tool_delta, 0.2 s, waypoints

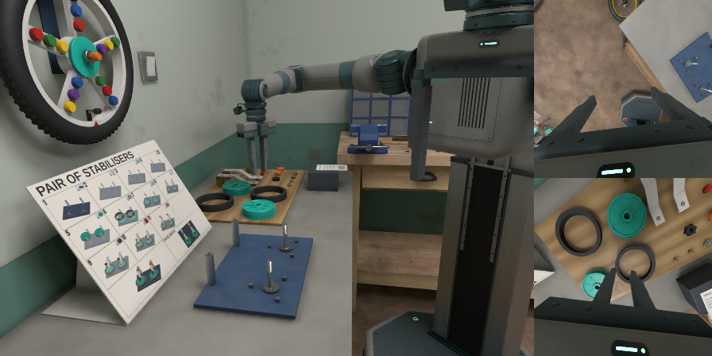R -42 324 1151, 0 100 -1, 78 0 62, 33. L 243 137 403, 0 100 0, -72 0 70, 128. Base. Camera 442, -1 29 96, 100 4 0

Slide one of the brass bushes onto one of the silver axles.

R573537501500501517500 L500500500500500500500 B500500500
